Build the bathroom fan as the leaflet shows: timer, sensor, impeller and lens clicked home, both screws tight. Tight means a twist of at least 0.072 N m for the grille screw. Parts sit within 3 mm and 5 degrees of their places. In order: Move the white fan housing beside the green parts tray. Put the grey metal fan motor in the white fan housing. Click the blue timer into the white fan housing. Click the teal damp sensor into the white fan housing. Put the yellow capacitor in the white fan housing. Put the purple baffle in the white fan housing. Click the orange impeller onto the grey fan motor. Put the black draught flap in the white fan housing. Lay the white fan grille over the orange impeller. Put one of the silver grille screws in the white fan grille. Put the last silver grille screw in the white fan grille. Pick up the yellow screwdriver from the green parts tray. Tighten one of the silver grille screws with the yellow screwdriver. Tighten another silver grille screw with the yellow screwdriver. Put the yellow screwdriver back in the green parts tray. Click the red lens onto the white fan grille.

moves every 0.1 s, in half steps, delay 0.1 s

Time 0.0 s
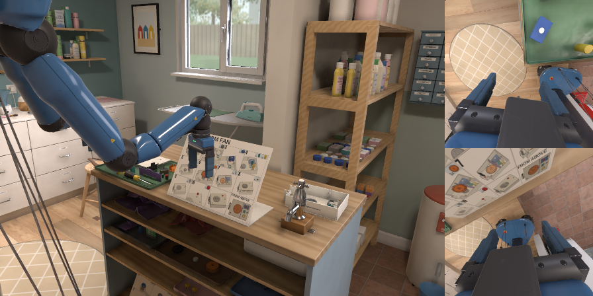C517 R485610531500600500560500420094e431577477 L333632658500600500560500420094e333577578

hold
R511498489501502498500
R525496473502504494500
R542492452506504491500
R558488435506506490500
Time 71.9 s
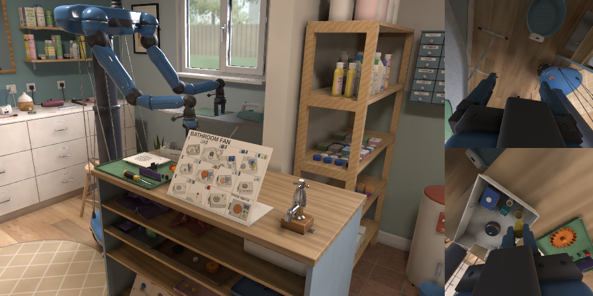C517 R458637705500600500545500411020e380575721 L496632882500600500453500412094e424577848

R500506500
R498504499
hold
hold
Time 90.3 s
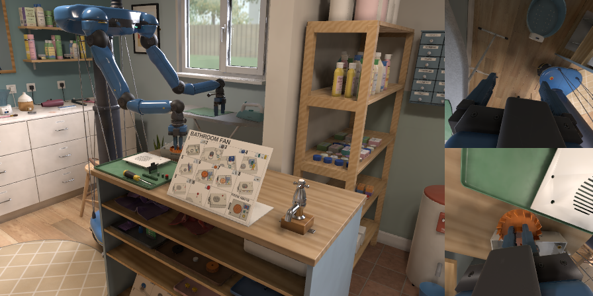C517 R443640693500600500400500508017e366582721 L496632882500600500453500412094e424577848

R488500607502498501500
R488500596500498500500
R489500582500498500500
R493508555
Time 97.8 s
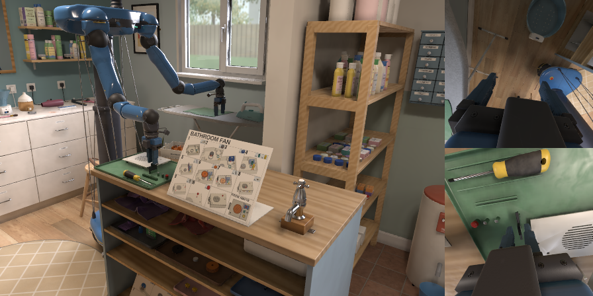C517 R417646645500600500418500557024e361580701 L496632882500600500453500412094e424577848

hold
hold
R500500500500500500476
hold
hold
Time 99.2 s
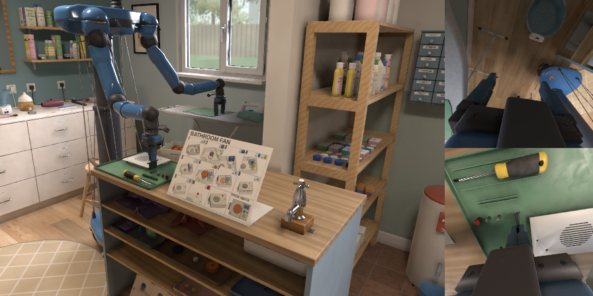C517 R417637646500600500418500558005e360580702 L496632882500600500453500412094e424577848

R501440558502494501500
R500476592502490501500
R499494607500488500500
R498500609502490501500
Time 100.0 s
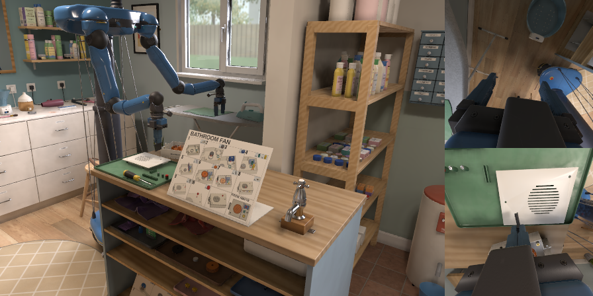C517 R418629687500600500411500545005e348588723 L496632882500600500453500412094e424577848

R499500607500490500500
R498500609500490500500
R500502610502488501500
R500502605502488501500
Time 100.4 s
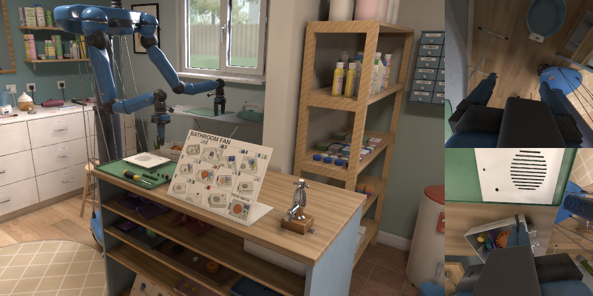C517 R418629711500600499407500537005e342590729 L496632882500600500453500412094e424577848

R500500592503490499500
R500502577503492499500
R501510552
R501516526502498501500
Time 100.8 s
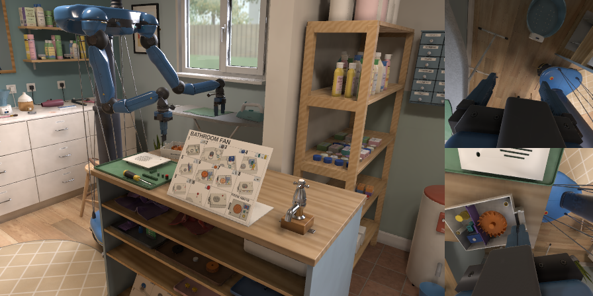C517 R418630728500600500405500532005e340590732 L496632882500600500453500412094e424577848

R501514509
R501508503
hold
hold
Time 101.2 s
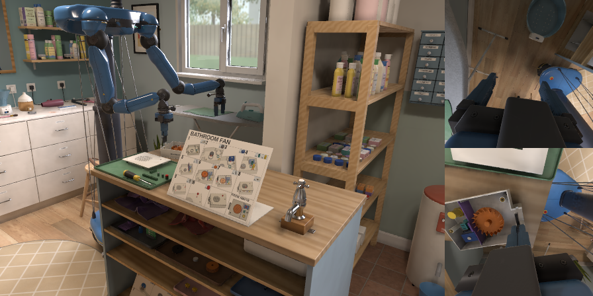C517 R418632729500600501405500531005e340590732 L496632882500600500453500412094e424577848

hold
R498512499
R498524499498500499500
R500524500
R500522500
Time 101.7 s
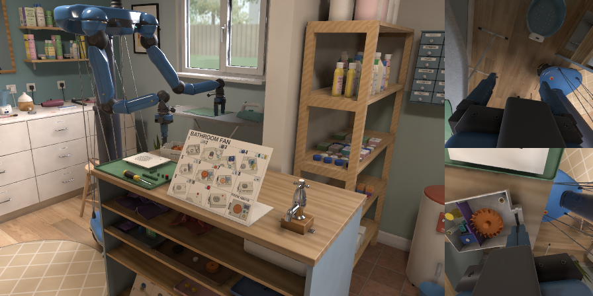C517 R418635729500600500405500531005e339590732 L496632882500600500453500412094e424577848

R500524500
R498528499
R500530500
R500530500
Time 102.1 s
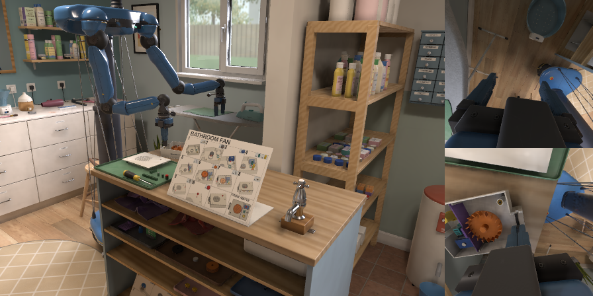C517 R418641729500600500405500531005e338591732 L496632882500600500453500412094e424577848

R498528499
R498524499
R498520499
hold
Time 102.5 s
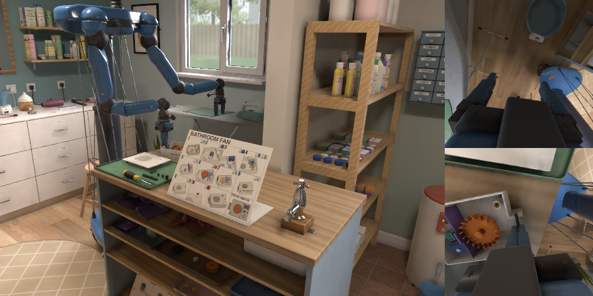C517 R418647729500600500405500531005e338591732 L496632882500600500453500412094e424577848

hold
R502504501500500500511
hold
hold
hold
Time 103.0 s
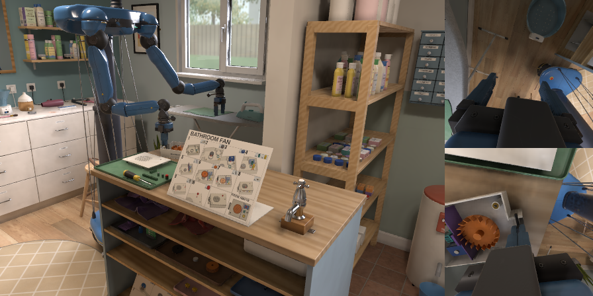C517 R418647729500600500405500531006e338591732 L496632882500600500453500412094e424577848

hold
hold
R498486499 L494500489500504500500
R498464499 L485500468500508500500
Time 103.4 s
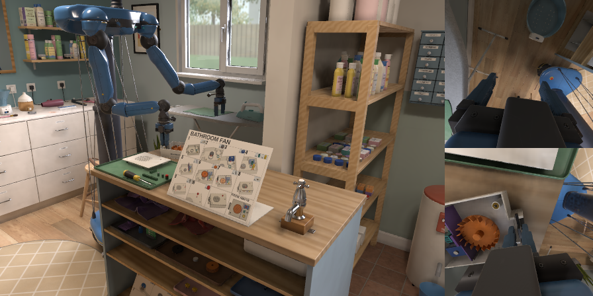C517 R418647729500600500405500531016e338591732 L496632881500600500453500412094e423577847

R497452492500492500540 L472500440500516500500
R492456482500480500540 L462502416500522500500
R489470474500470500540 L457504401500526500500
R486488469500464500540 L456504399500528500500
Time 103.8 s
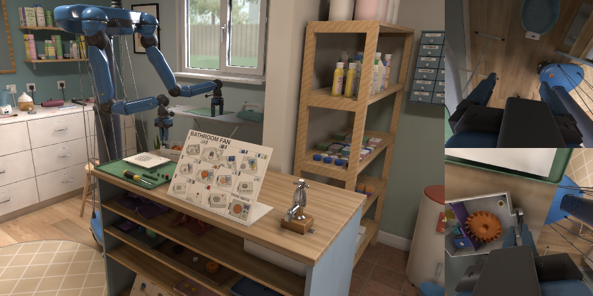C517 R417638727500600500402500521024e337591732 L490632867500600500442500419094e413584839

R486498469500464500540 L456504399500528500500
R486500471500464500540 L455504401499526502500
R486500471499462502534 L455504401497528501500
R486500469499462502500 L456504399498528499500
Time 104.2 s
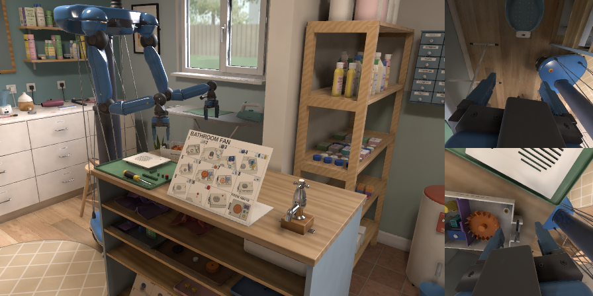C517 R414637720501600500400501493082e335591731 L480633844500600501426500433094e400589830

R486500469500464500500 L456504399500526500500
R485500468500464500500 L456502399499526502500
R485500468500462500500 L456502399497528501500
R486500469500462500500 L456504399497528501500
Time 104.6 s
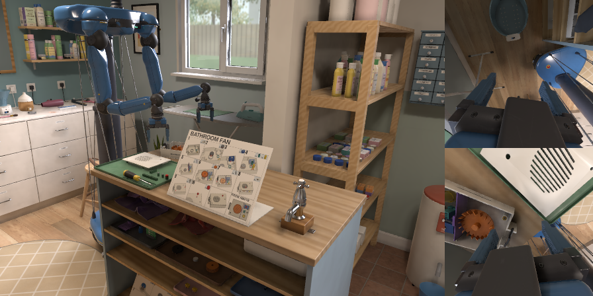C517 R410637713500600500406500465094e333591731 L470633822500600501413501450094e390590827

R486502469498464499500 L456504399500528500500
R486502469498464499500 L456504399500528500500
R486500469499464502500 L458504400497526501500
R486500469499462502500 L458504400497526501500
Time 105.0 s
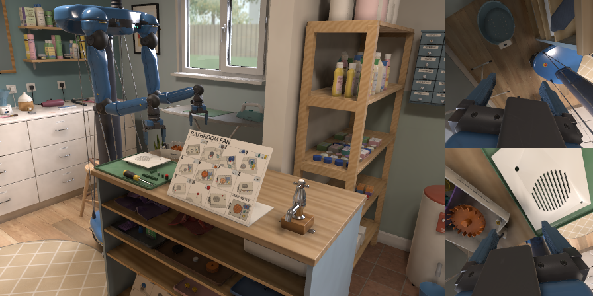C517 R407637706500600500420500440094e332591731 L460634800500600501405501470094e385591825

R486500469500462500500 L458504400497526501500
R486500469500464500500 L457504397497528501500
R486500469500464500500 L457502397500528500500
R485500468500462500500 L456502399500528500500
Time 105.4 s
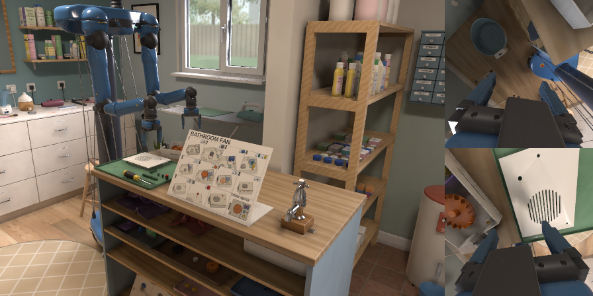C517 R404638699500600500440500420094e332591731 L450635778500600501400500490094e386591823

R485500468498462499500 L457504397497526501500
R486500471498464499500 L457504397497526501500
R486500469500464500500 L457502397499528502500
R486500469499464502500 L459502398499528502500
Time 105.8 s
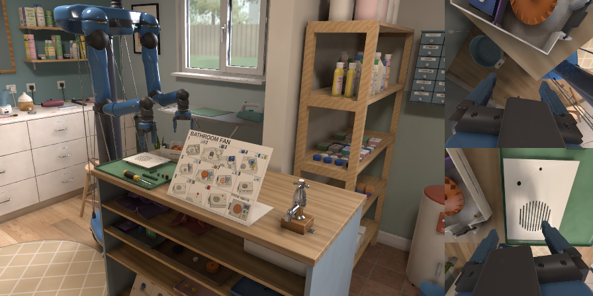C517 R401638692501600500465500406094e332591731 L440636756500600501401500511094e390590815

R486502469499464502500 L459502396497526501500
R486502469500462500500 L457502395498526499500
R486500469498462499500 L457502395498528499500
R486498469498464499500 L457502397499528502500
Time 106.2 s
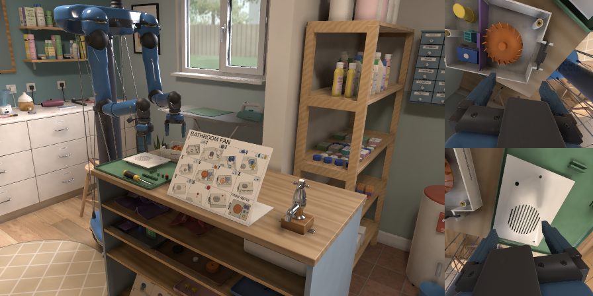C517 R398638685500600500493500400094e333591730 L430637733501600501405500531094e393586801

R486500469500464500500 L457502397499528502500
R486500469500462500500 L457502397498528499500
R486500469500462500500 L461502403498524499500
R485500468500464500500 L465502415497522501500
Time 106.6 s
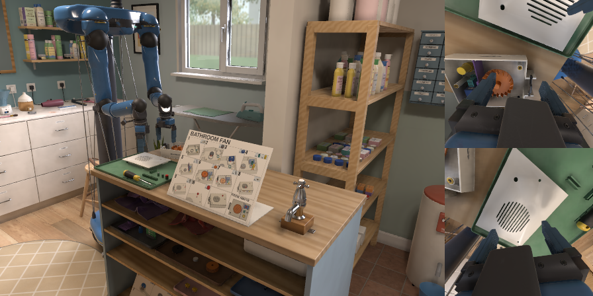C517 R395638678500600500522500402094e334591728 L420637711501600501414500551094e394579784

R485500468497464501500 L475506439497516501500
R486500471497464501500 L487516467500508500500
R488500471500462500500 L495518485500504500500
R486500469500462500500 L500512496
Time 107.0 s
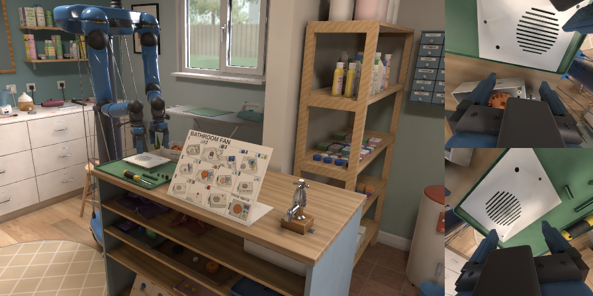C517 R392638671500600500548500412094e335591726 L415640700500600501419500559094e394574776

R486498469500464500500
R486500471500464500500 L502502501
R488500471500466500500
R489500474498470499500
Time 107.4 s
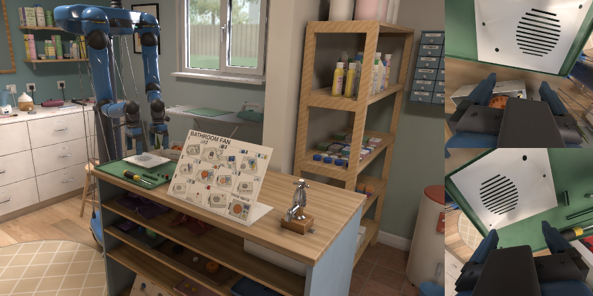C517 R389638664500600501571500430094e337590724 L415641700500600500420500559094e394574776

R492506482498478499500
R495516491499488502500
R497518497499494502500
R500512500
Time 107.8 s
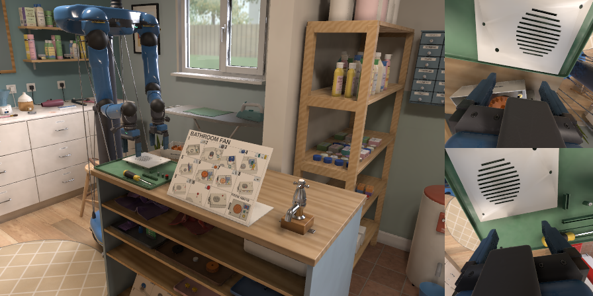C517 R387641661500600500580500440094e337590723 L415641700500600500420500559094e394574776

R500506500
hold
hold
R499500502
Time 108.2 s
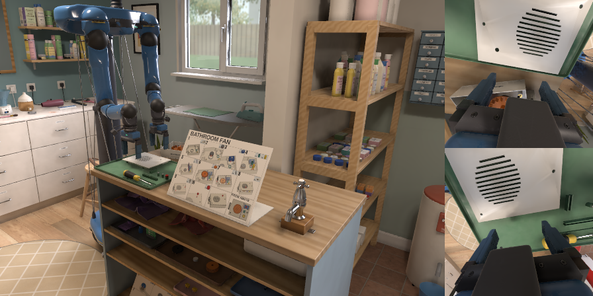C517 R387642661500600500581500441094e337590723 L415641700500600500420500559094e394574776

hold
hold
hold
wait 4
R498518499 L501516503
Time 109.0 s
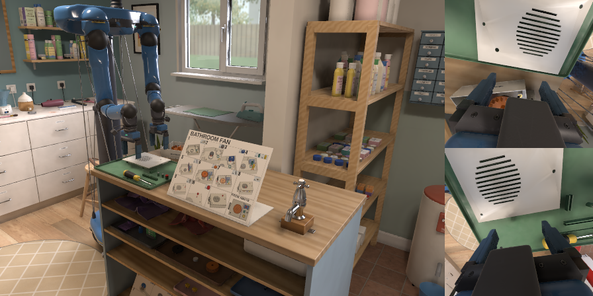C517 R387642661500600500581500441094e337590723 L415641700500600500420500559094e394574776

R498534499 L502536505
R500540500 L503542503
R500538500 L502540501498500499500
R500532500 L499534502
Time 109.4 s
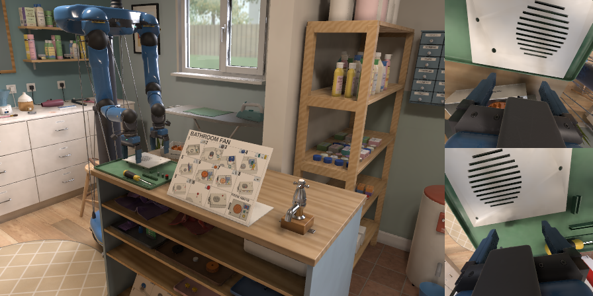C517 R387650661500600500581500441094e337590723 L416650700500600500420500559094e394573775

R499524502 L499526502
R502512505 L497514497
R505504509 L495504491
R505500509 L493498491
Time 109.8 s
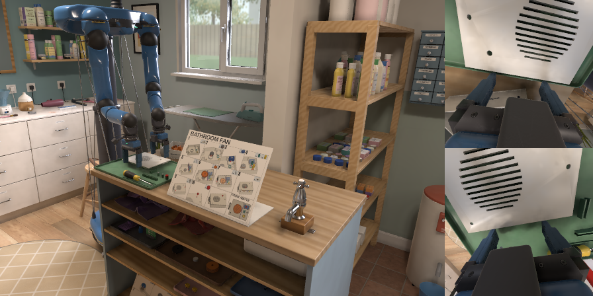C517 R387654662500600500581500441094e337590723 L415654699501600500420500559094e395571773

R504496506 L494494493
R504478506 L494476493
R504456506 L494456493
R506442507 L494440493
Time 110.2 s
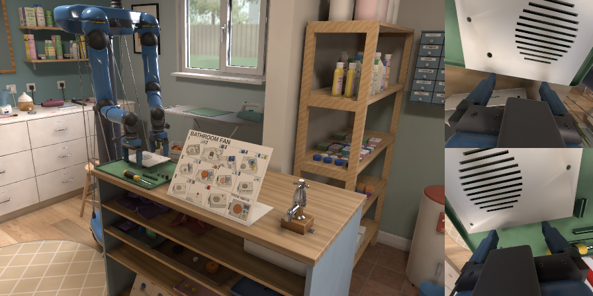C517 R387649662499600499581500441094e337590724 L415649699501600501419500559094e394572774

R507438509 L497434497497500503500
R522442520503498497500 L509440510497496503500
R543452532503494497500 L525450525497494503500
R565472547503490499500 L541470544497490501500
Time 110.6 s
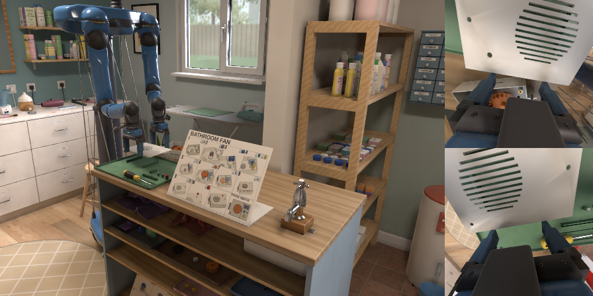C517 R391637664499600499582500443094e338590723 L418637703501600500418501557094e394576779

R580490559503486499500 L553488557499486502500
R588498567503486497500 L559496564499486504500
R588498567503486497500 L559498564497486503500
R588498567503484497500 L556498565497484501500
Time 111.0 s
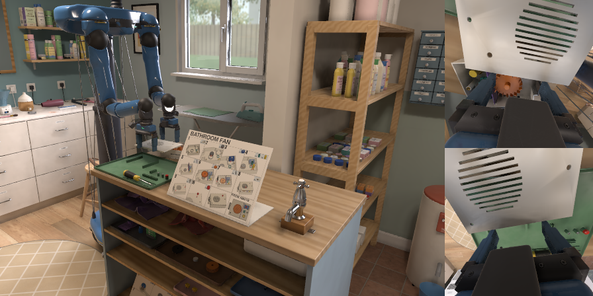C517 R409636676499600499588500452094e344589722 L432636718501600501412500548094e397581790

R588498567503484497500 L557496563497484501500
R588496567503484497500 L557496563497484501500
R588496567503486497500 L558498561497486501500
R582498564503486497500 L555498558497486501500
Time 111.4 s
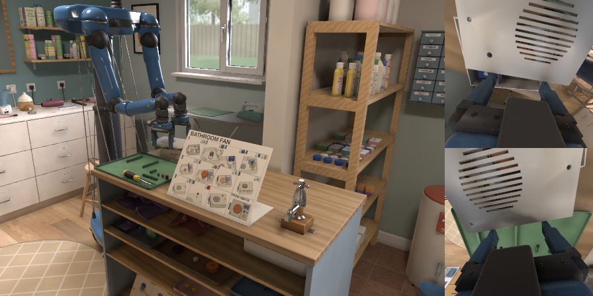C517 R427636689499600498593500462094e355587721 L445636733501600501407500538094e400584798

R572498556503488497500 L547498549497488501500
R552502542503492497500 L533500532497492501500
R534504528503494497500 L517504517497494501500
R517504517 L505504504
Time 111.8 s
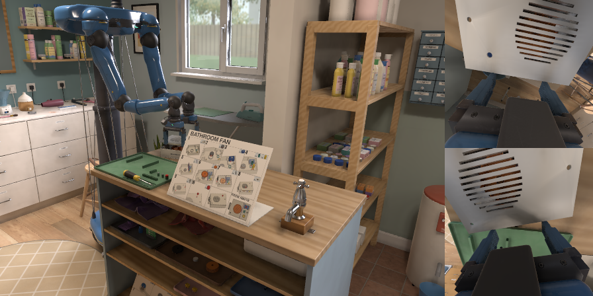C517 R438637697499600498595501469094e363584722 L453637742500600501405500531094e401585802

R506504511 L499502497
L497500492
hold
L498498493
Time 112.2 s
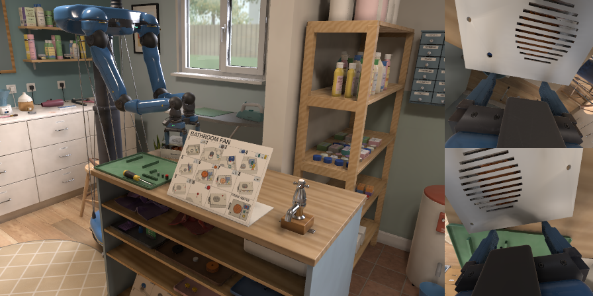C517 R439638697499600499595501469094e363584722 L453638742501600501405500531094e401585802

hold
hold
hold
R502512505 L497510492
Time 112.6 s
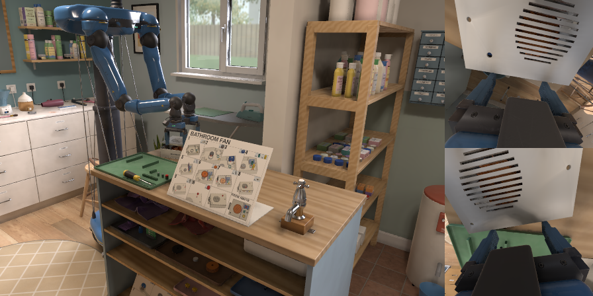C517 R439638698499600499595500469094e363584722 L453638742501600501405500531094e401585803

R502524505 L497522490
R502526507 L497524492
R503522508 L499520491
R503518508 L498516493
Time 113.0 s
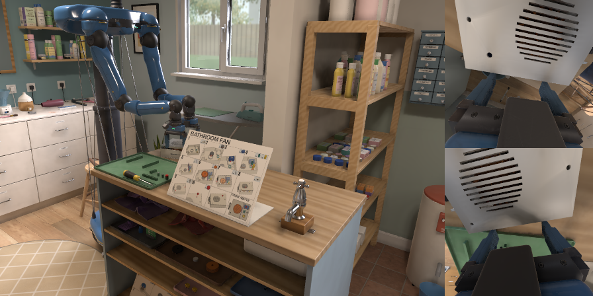C517 R439643697499600499595500469094e363584722 L453644742501600501405500531094e401585802

R503512508 L498510493
R502508507 L497506492
R502504507 L497502492
L498500493
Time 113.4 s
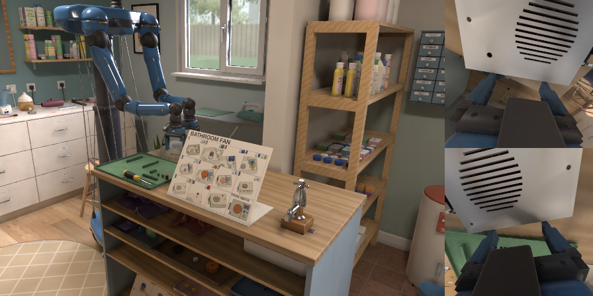C517 R439646697499600499595500469094e363584722 L453646742501600501405500531094e401585802

R503500508
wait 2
R503498499 L500498500
R500492494 L502492505
R498472493 L503474508
